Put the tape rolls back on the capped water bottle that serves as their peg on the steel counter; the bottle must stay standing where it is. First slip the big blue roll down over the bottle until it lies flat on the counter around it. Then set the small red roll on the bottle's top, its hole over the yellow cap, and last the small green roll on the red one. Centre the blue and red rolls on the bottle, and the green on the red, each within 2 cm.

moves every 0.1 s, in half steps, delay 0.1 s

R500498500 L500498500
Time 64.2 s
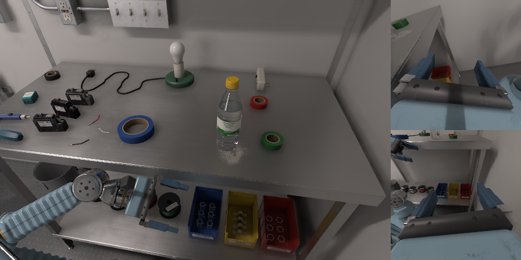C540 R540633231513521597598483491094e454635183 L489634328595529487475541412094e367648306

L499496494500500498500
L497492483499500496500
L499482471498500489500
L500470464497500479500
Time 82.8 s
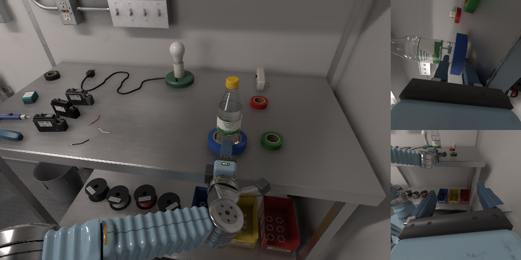C540 R540604231513521597598483491094e454605183 L519614362517511598498599489033e434591282

L494498477500500500540
L490494462500500500540
L490486454500500500540
L486474453496502497537
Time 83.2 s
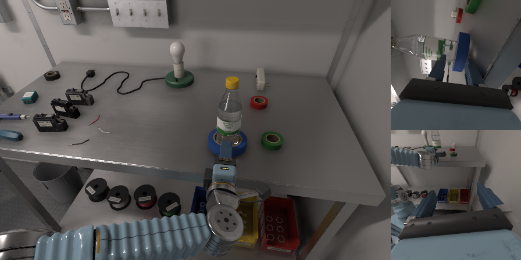C540 R540603232513521597598483491094e454605183 L518611357517509598499600491053e432591281

L480460460493504493500
L468462485491506482500
L459464517489508472500
L457474539487510467500
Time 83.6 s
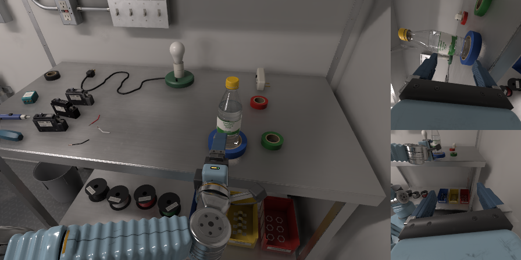C540 R540604231513520597598483491094e454606183 L513604352522512597507599487083e423592282

L458478548487512467500
L461482554485512469500
L463484561483510471500
L466486569483510471500
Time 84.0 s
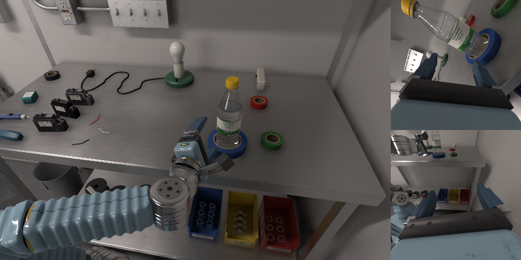C540 R540603231513521597598483491094e454605183 L504599362534516593529592474083e408593289

L471486576483510471500
L480490584480512472500
L489496591478512472500
L500500595476512474500
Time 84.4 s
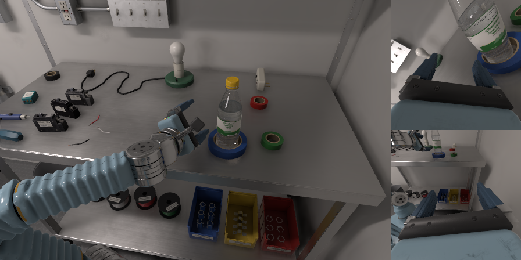C540 R540603231513520597598483491094e454605183 L499597380545520587544579458083e401594294

L512502595476512476500
L527506594477510478500
L540510590477510478500
L553514582475510480500
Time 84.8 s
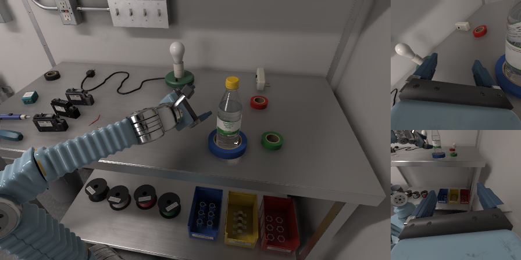C540 R540603232513521597598483491094e454606183 L503599400556527578553561441083e403593308

L564516576475510480500
L577516564475508480500
L584516553475508480500
L590518542475508480500
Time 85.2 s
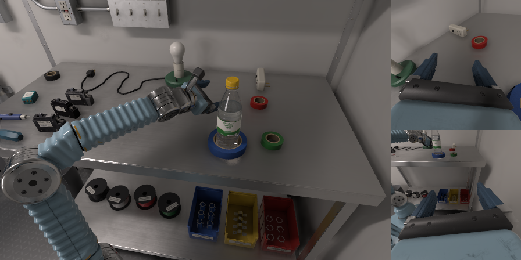C540 R540603232513521597598483491094e454606183 L518603416566532569556540428083e414592326

L596518534475506480500
L600516523477506482500
L601516515475506482500
L592514507476506484500
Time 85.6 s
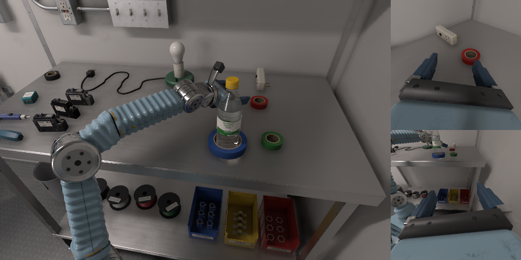C540 R540603232513521597598483491094e454606183 L538607423573534559557518420083e429595340

L581512501480504485500
L557506499486502489500
L535502498491502492500e521516522
L515500496
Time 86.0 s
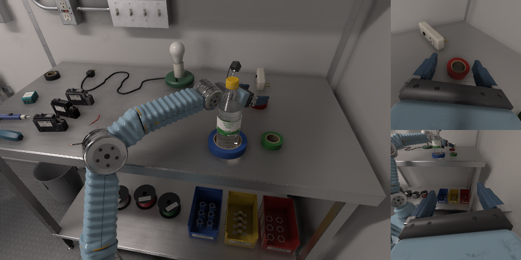C540 R540603232513521597598483491094e454606183 L554610424578535553556501417083e442600348

L502498498
hold
hold
hold
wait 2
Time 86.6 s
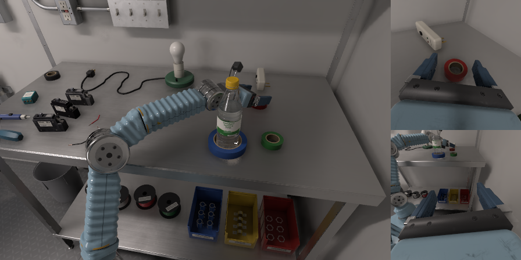C540 R540603232513521597598483491094e454606183 L555610424578534552556500417083e443601350

L498494498
hold
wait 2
L500504500
L504510501
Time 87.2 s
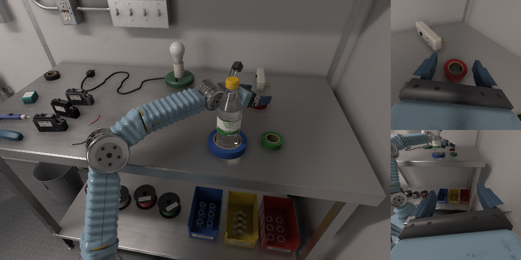C540 R540603232513521597598483491094e454606183 L555610424578534552556500417083e443601350

L508518501
L510522502500502500500
L508520501
L506514501
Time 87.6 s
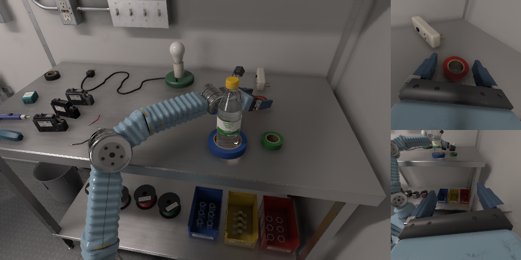C540 R540603232513521597598483491094e454606183 L557615425578534552555500417083e444602351

hold
hold
L498496500
L498496500500500500460
L498498500500500500460
